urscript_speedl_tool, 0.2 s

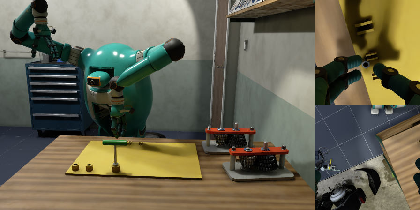R -563 106 1424, 0 100 0, 90 0 -44, 126, tips 0 -75 146, 12 74 147, -12 74 147. L -178 454 1249, 1 100 -2, -35 -1 -94, 15, tips 0 17 146, 12 -15 146, -12 -16 147. Base. Camera 507, 0 24 97, 100 -1 0

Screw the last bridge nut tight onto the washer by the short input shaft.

speedl(in_tool([0.000, 0.000, 0.000, 0.00, 0.00, 0.00]), a=5) # right
rq_move(0) # right
set_thumb([0.000, 0.000, 0.000]) # right
set_index([0.000, 0.000, 0.000]) # right
set_middle([0.000, 0.000, 0.000]) # right
speedl(in_tool([-0.033, 0.011, 0.023, 0.00, 0.00, -0.04]), a=5) # left
rq_move(224) # left
set_thumb([0.000, 0.000, 0.000]) # left
set_index([0.000, 0.000, 0.000]) # left
set_middle([0.000, 0.000, 0.000]) # left
set_base([0.000, 0.000, 0.00])
